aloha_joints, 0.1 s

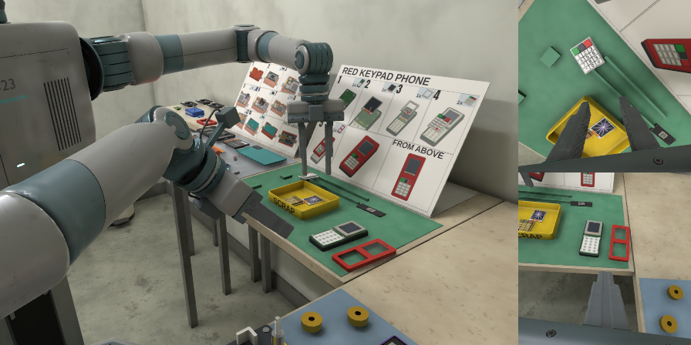R joints 82 32 -89 130 -134 63 -123, 557 39 88, 46 54 -71, 76 -65 0, 0. L joints 94 70 -96 115 92 -79 153, 529 384 54, 7 -12 -99, 95 31 3, 45. Torso joints 625. Base. Camera 739 -508 422, -35 86 -38, 93 36 -4
[1.646, 1.220, -1.683, 2.011, 1.612, -1.384, 2.670, 0.35, 1.435, 0.560, -1.560, 2.266, -2.335, 1.099, -2.149, 0.00, 0.625, 0.000, 0.000, 0.000]

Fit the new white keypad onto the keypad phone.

[1.629, 1.376, -1.672, 2.047, 1.604, -1.360, 2.822, 0.35, 1.435, 0.560, -1.560, 2.265, -2.335, 1.099, -2.150, 0.00, 0.625, 0.000, 0.000, 0.000]
